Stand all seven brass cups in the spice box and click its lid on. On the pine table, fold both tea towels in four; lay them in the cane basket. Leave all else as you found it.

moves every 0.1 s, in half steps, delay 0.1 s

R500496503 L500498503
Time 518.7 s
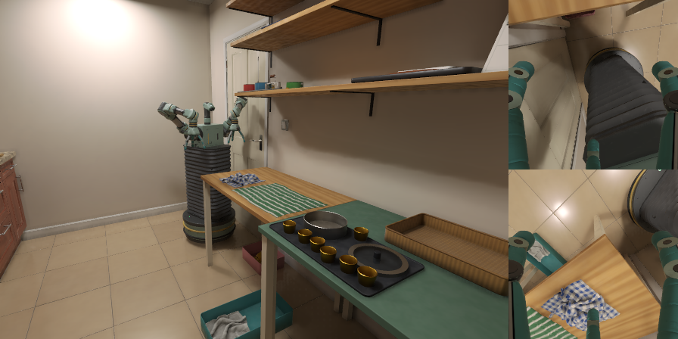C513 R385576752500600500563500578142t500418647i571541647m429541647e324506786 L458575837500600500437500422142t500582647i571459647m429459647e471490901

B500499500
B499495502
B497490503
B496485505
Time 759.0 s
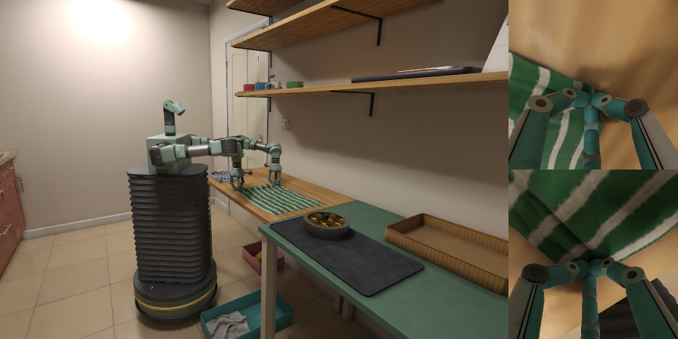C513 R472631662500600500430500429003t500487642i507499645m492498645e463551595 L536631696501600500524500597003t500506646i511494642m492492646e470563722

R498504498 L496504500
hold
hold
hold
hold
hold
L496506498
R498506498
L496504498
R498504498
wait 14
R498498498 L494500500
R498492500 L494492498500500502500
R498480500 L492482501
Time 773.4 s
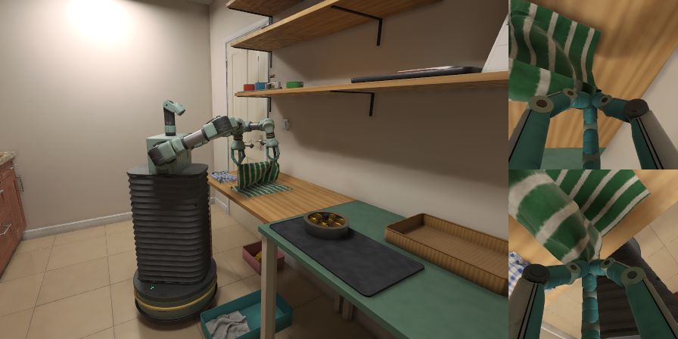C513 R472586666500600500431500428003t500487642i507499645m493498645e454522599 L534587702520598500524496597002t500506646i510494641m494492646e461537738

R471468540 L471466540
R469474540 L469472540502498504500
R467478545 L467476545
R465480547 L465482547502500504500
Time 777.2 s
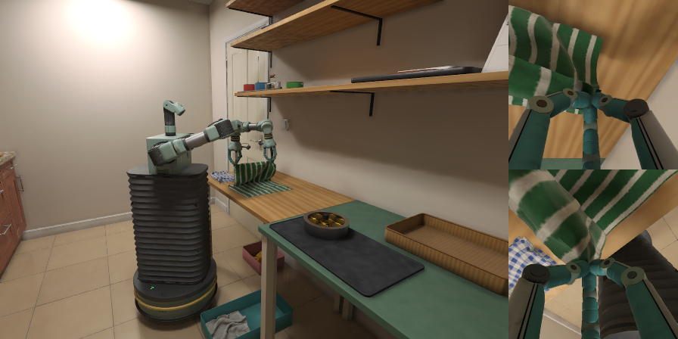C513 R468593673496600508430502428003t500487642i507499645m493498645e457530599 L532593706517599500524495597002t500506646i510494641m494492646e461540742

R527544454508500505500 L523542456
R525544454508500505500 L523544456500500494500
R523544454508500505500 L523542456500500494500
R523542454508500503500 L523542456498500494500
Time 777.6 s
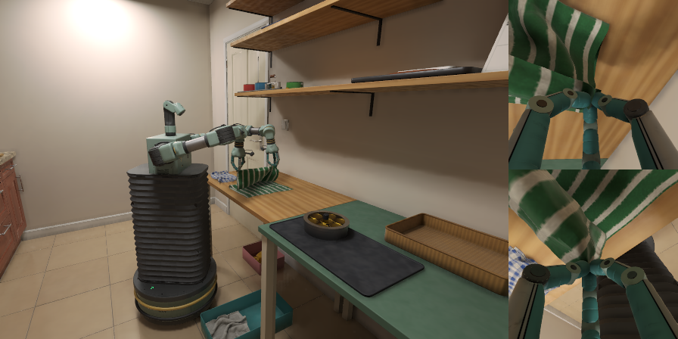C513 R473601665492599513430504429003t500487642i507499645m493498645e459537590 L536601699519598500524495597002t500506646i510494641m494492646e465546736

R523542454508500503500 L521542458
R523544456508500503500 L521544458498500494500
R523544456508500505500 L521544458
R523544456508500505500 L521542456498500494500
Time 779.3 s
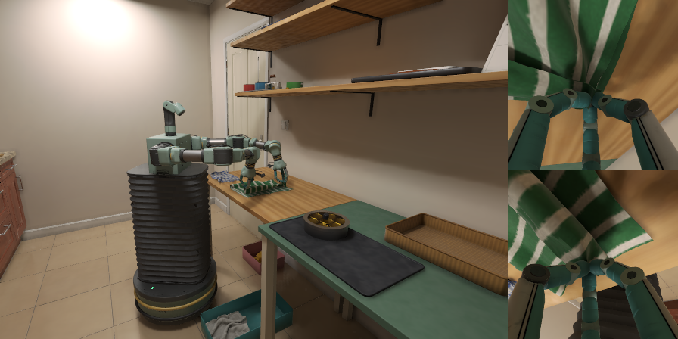C513 R486622645483594529430509430003t500487642i507499645m493498645e458558568 L549622678527596496524498597002t500506646i510494641m494492646e471561716

hold
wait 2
L494496502
R496496502
hold
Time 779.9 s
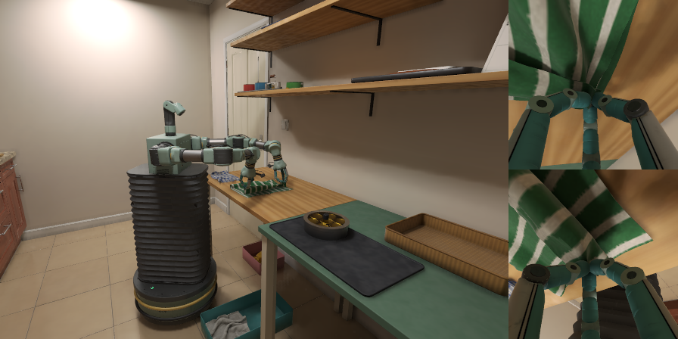C513 R486622645483594529429509430003t500487642i507499645m493498645e458558568 L549622678527596496524498597002t500506646i510494641m494492646e471561717

hold
L496498500
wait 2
R500498494502500502500 L500498496
R503498490504500504500 L501498492500500498500
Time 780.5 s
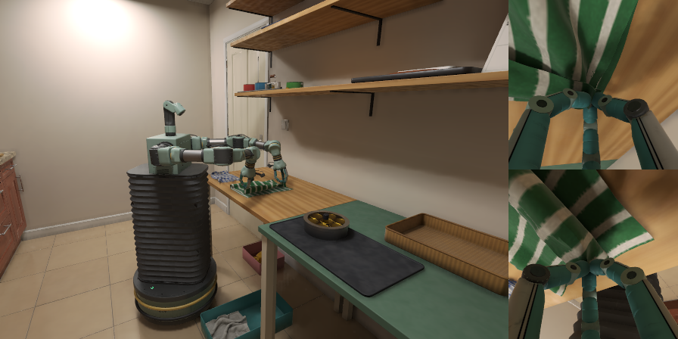C513 R485621645483594529430509430003t500487642i507499645m493498645e458558568 L549622679527596496524497597002t500506646i510494641m494492646e471561717

R507500481506500504500 L507498483500500496500
R508502477508500505500 L508498479
R510504473508500505500 L512500475498500494500
R512504471508500505500 L512502473498502494500
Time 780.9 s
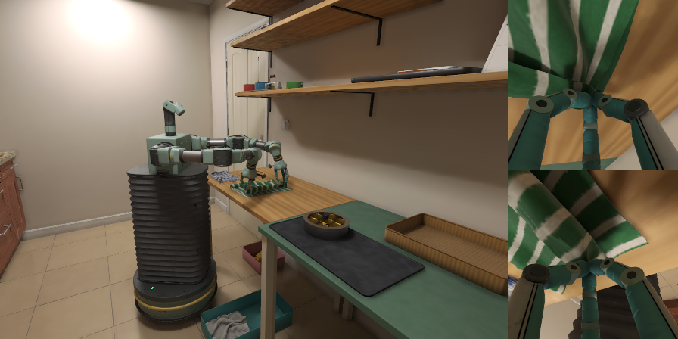C513 R487622642480592533429510430003t500487642i507499645m493498645e458560565 L550622676529596496524497597002t500506646i510494641m494492646e472562712

R514504471510500505500 L512504475497502492500
R514506471510500505500 L512504475
R514510471508500505500 L512506475498500494500
R512510473508500505500 L510508475498500494500
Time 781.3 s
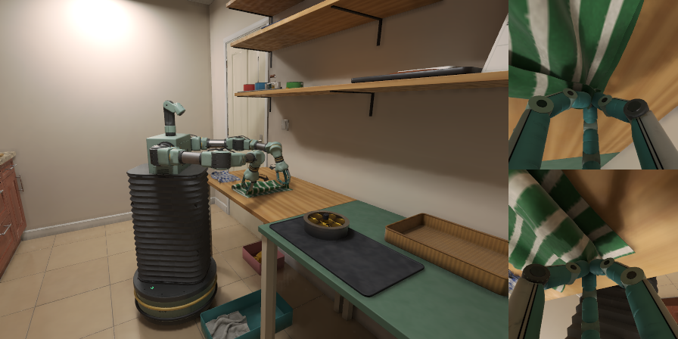C513 R490623637477590538429512431003t500487642i507499645m493498645e456563561 L553623671532595494524498597002t500506646i510494641m494492646e472564707

R510510477506500506500 L508510477
R509510481506500504500 L507510481498500496500
R507508485504500504500 L505508486498500496500
R505506488504500502500 L501506492
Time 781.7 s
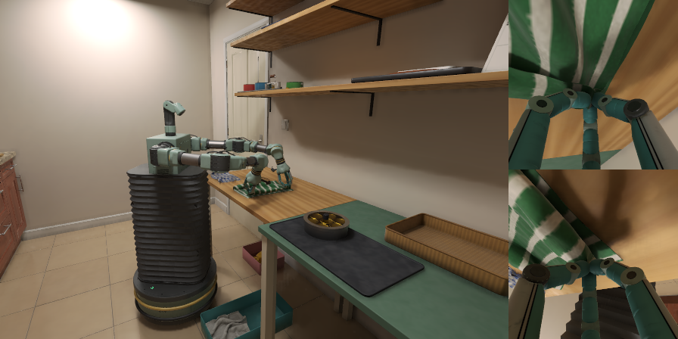C513 R492625633475587542428512431003t500487642i507499645m493498645e456565560 L556625667534594493524499597002t500506646i510494641m494492646e472566702

L500502496
hold
hold
R496498500
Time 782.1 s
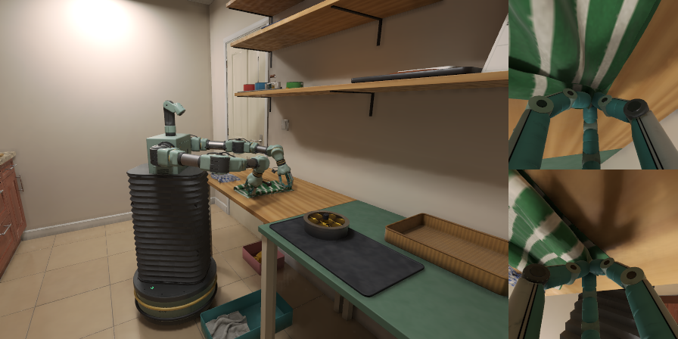C513 R493626632474586543428513431003t500487642i507499645m493498645e455566560 L557626666535593492524499597002t500506646i510494641m494492646e472566701

hold
L494496502
R494492504498500498500 L490490505
R491484511496500496500 L489482509
R487472519492500495500 L485472517502500500500
R486464525490500495500 L482464521502500502500
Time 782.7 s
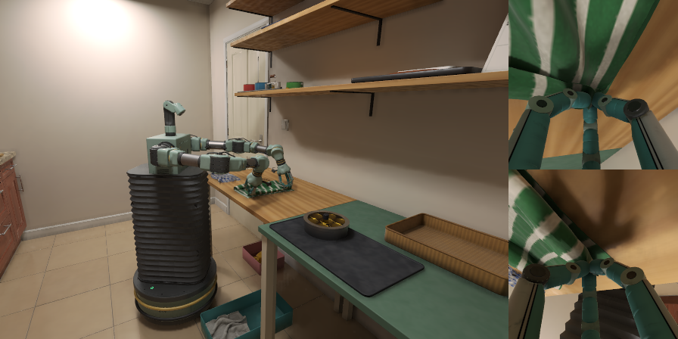C513 R492625633475587542428513431003t500487642i507499645m493498645e456564560 L556625667535593492524499597002t500506646i510494641m494492646e472565704

R482454529485500493500 L478454528
R478446534483500491500 L476444532500500504500
R477440536481498489500 L475440536502498504500
R477440536481498487500 L474438534502500504500
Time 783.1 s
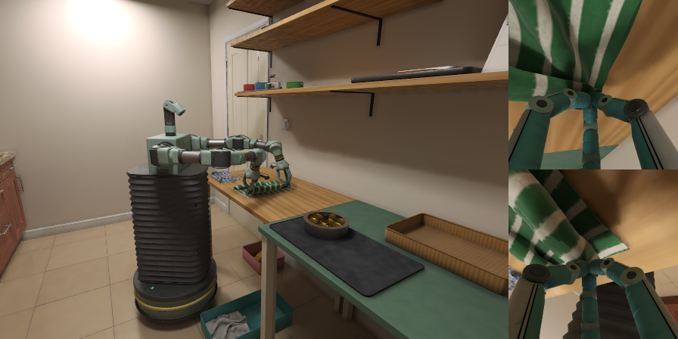C513 R489617638479592534429510430003t500487642i507499645m493498645e457556564 L553617671533594493524498597002t500506646i510494641m494492646e471559712

R476440532481500489500 L472440534502500504500
R478440530481500489500 L472440534502500504500
R480440528483498489500 L472440534502498502500
R480440528485496487500 L474440532
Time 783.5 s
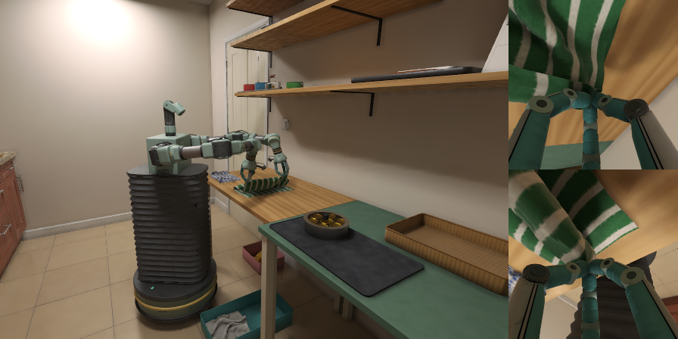C513 R486607643485596523430507429003t500487642i507499645m493498645e458545570 L549607677531595495524497597002t500506646i510494641m494492646e470552719

R480438526487494487500 L474438534500496500500
R478436524489494487500 L472436532500494500500
R478434522489492485500 L470434530500494498500
R478434522489492485500t500513493 L470434530500494498500
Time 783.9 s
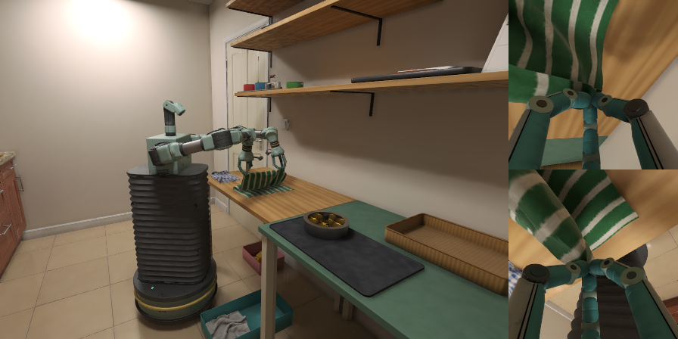C513 R483597647493599515433507426003t500487642i507499645m493498645e456535575 L545597683532595496521497598002t500506646i510494641m494492646e467545727

R477436520489492485500 L470436530500494498500
R479438516489494487500 L470440530500494498500
R481442511489494487500 L468444530500494498500
R482446507491492487500 L468446528500494498500
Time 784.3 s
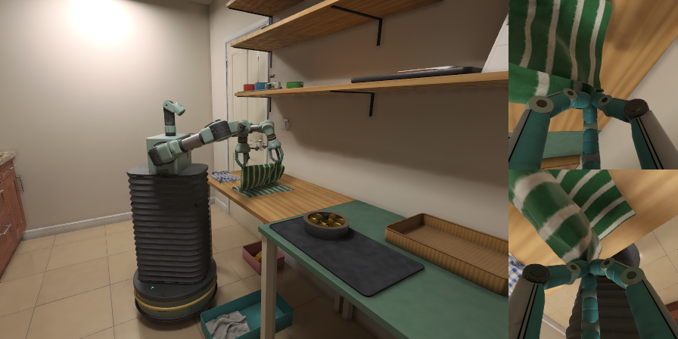C513 R480586651501600508437507423003t500487642i507499645m493498645e453525581 L540586689533594497518497598002t500506646i510494641m494492646e464539734

R484452501491488487500 L464452531498492498500
R488458495493482488500 L462456529496488498500
R493462484495476490500 L456462529494482496500
R498466474497472490500 L450464528494478496500
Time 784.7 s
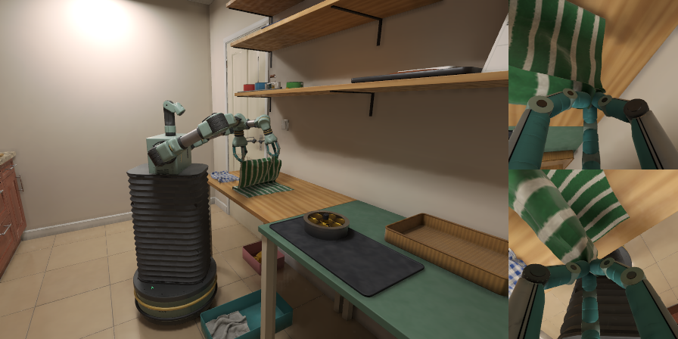C513 R478579651508600504444508418003t500487642i507499645m493498645e450518582 L534578694535594497512498599002t500506646i510494641m494492646e459535741

R503468464497470490500 L444468524492476497500
R505470458497468492500 L439468521492478497500
R507472453497468492500 L435472517492478497500
R509474455499468492500 L435472515492478497500
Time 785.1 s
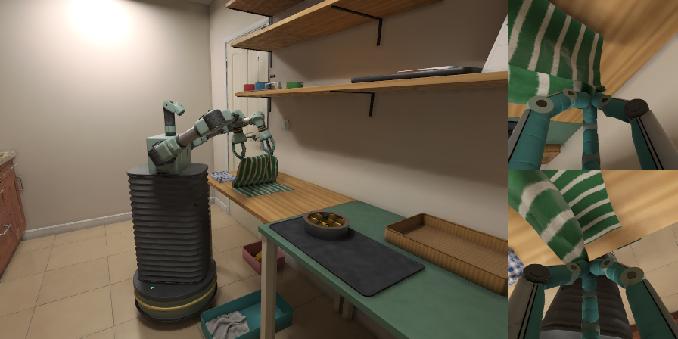C513 R479573645513599504460509409003t500487642i507499645m493498645e447515576 L525573699538593498499503600002t500506646i510494641m494492646e454532750

R509476459497468492500 L437474513492476497500
R511476463497470490500 L438474509492478499500
R511476465495470490500 L438478505492480499500
R512478467495470490500 L438478501492480499500
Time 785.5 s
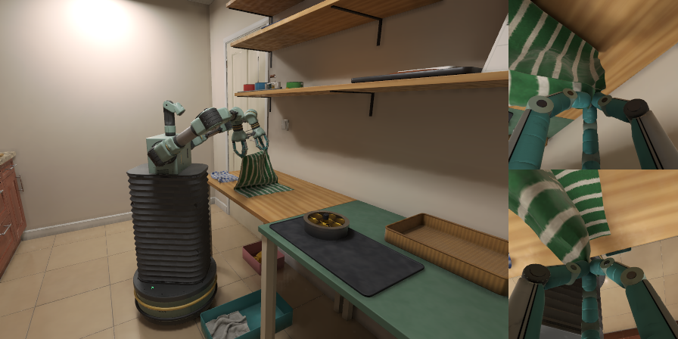C513 R481569638517598506479509403003t500487642i507499646m493498645e444514570 L515569701540592498485508599002t500506646i510494641m494492646e449531757

R512480469493470490500 L438480499490480499500
R512480469493470488500 L438480497490482499500
R512482471493470488500 L435482495490482499500
R512482471493470488500i471488477 L433482493492482499500
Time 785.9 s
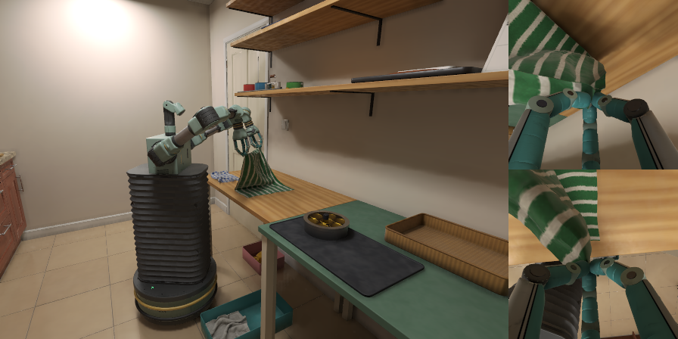C513 R484566633522597505497506400003t500487642i507499646m493498645e441512566 L504566701541591498474514595002t500506646i510494641m494491646e445530761

R512482471493470490500 L435482489492482501500
R510480473493470490500 L437480487490482501500
R510480473493470490500 L439478483490482499500
R508478477493470488500 L438476481490482499500
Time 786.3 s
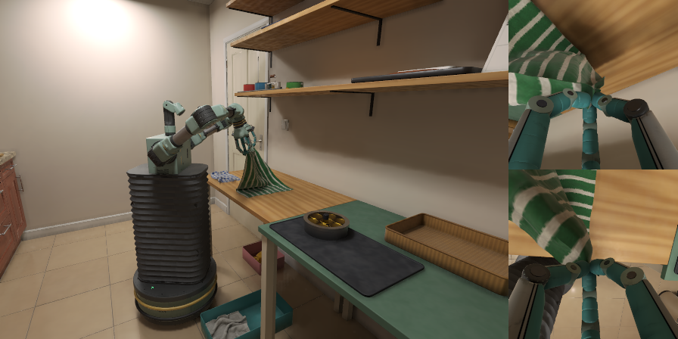C513 R487563629526596506516502401003t500487642i507499646m493498645e439511562 L493563699542591497464520591002t500506646i510494641m494491646e442529763

R508474479493472488500 L440474478490484499500
R509472481493474488500 L442472478490486501500
R509468483493476488500 L444468476490488499500
R509466483493478488500 L446466476490490499500
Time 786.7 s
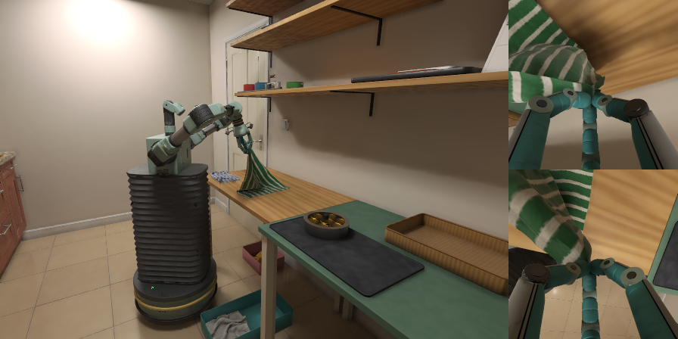C513 R489559625532595507532496405002t500487642i507499646m493498645e436510559 L483559696543590496455525586002t500506646i510494641m495491646e441526763

R509462485493478488500 L446464474490490499500
R509460485491478489500 L446460474490490499500
R509456487491478489500 L446458474490490499500
R509456489491478489500m528490479 L446456474490490499500e493470486
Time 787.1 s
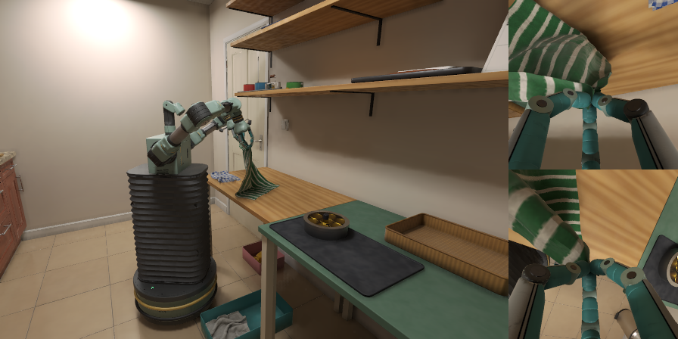C513 R491553623537593507544489411002t500487642i507499646m493498645e433507559 L474553692544589493450531581002t500506646i510494641m495491646e440522761

R507458491493480488500 L448458476490490499500
R506460494493482488500 L454460477490492499500e504482480
R506464496495484490500 L462464479492492501500e520498476
R504470496495486492500 L469470482494494500500e526506474
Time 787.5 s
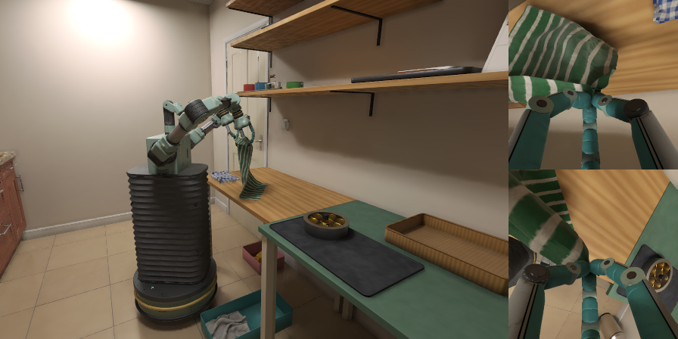C513 R493546621542590508553482417002t500487642i507499646m493498645e431505558 L466546688546588490446536576002t500506646i510494641m495491646e440518758

R504478498496490496500 L477476486496496500500e524506476
R502482498498494496500 L481482489496496500500e517504483
R500488500498496498500
hold
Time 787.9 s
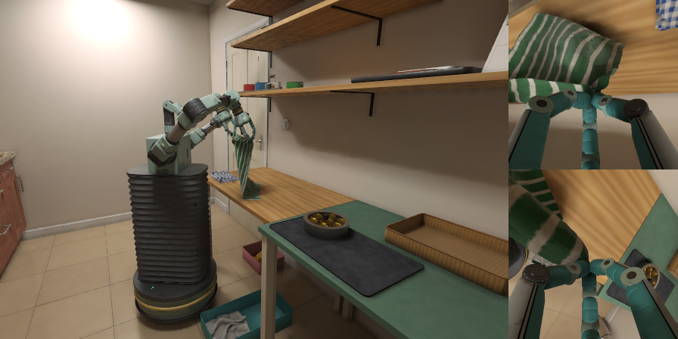C513 R494543621544589508557479421002t500487642i507499646m493498645e430504559 L462542685546588489444538573002t500506646i510494641m495491646e443519755

hold
hold
hold
R496498498
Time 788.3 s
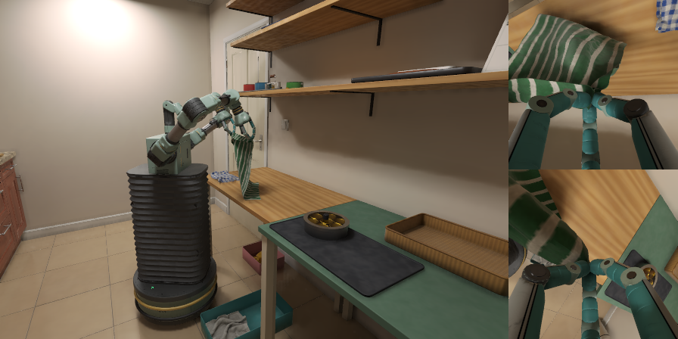C513 R494542621544589508558478421002t500487642i507499646m493498645e430504559 L462542685546588489444538573002t500506646i510494641m495491646e443519754

hold
L498498498
hold
hold
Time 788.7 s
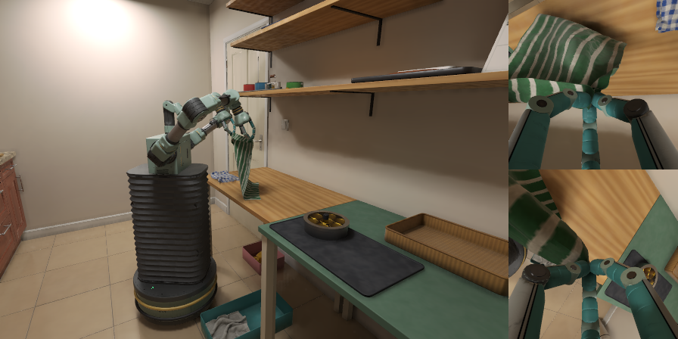C513 R494542621544589508558478421002t500487642i507499646m493498645e430504559 L462542685546588489444538573002t500506646i510494641m495491646e443519754

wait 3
R496492498500500498500 L494492496
R494486496500498496500 L488486495498500498500e505500492
R492476495500496494500 L481476491496500496500e507496487
R489468493499494492500 L477468488496500494500e509494483
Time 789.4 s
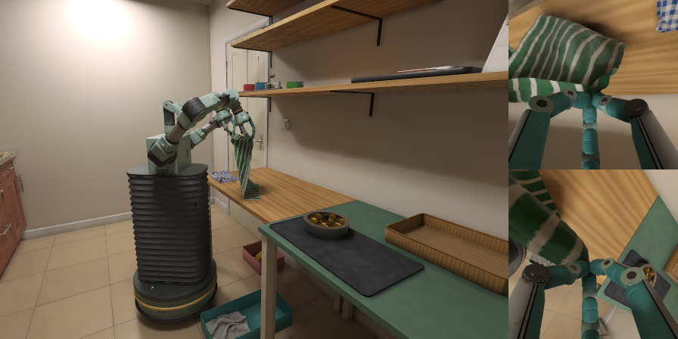C513 R493541621546589508558477422002t500487642i507499646m493498645e429503558 L461541684546588488444540573002t500506646i510494641m495491646e444518753

R487456491497494490500 L473458484494498494500e504486480
R485450489497494488500 L471450482491498493500e500480478
R483446489497494486500 L469446482491498493500e496476478
R483444489497492486500 L469444484491498493500e493472481
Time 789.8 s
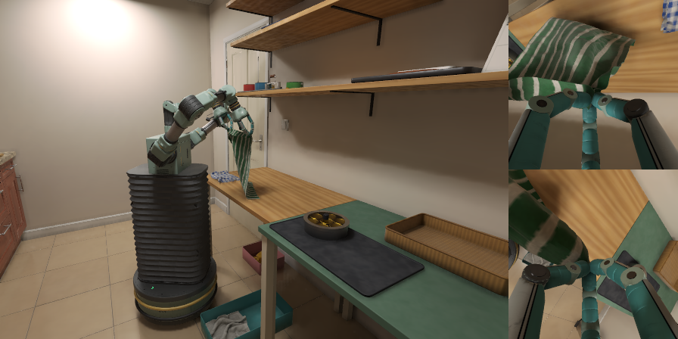C513 R491533619551585509559472425002t500487642i507499646m493498645e425500557 L457533681550585484445545570002t500506646i510494641m495491646e444515750

R483444491497492486500 L471442486491498493500e491472483
R483442491497492486500 L475442486491498493500e485470487
R483440491499494488500 L479442490491500493500
R483440491499496488500 L481440489491500493500
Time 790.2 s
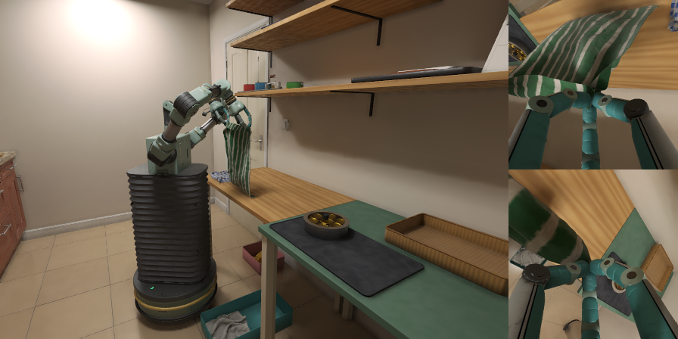C513 R489523618557581510560466428002t500487642i507499646m493498645e420497555 L453523679553582481446551567002t500506646i510494641m495491646e441509747

R485438493501498488500 L481438491493500490500
R485440493501500488500 L481438491493500490500
R485442493501500490500 L486442495493500490500
R487448493499500492500 L488448495495500492500
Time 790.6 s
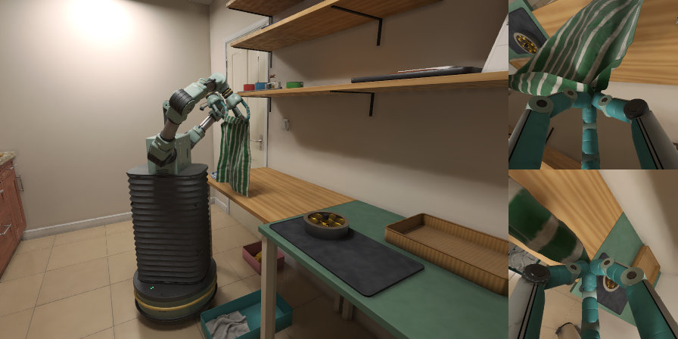C513 R487513616563577511559463428002t500487642i507499646m493498645e415494555 L450513678558579477449556565002t500506646i510494641m495491646e436503746

R490456495500500494500 L492456497495500492500
R492462497500500494500 L492462497
R494470498 L494470498498502496500
R494476498500500496500 L496478498498502496500
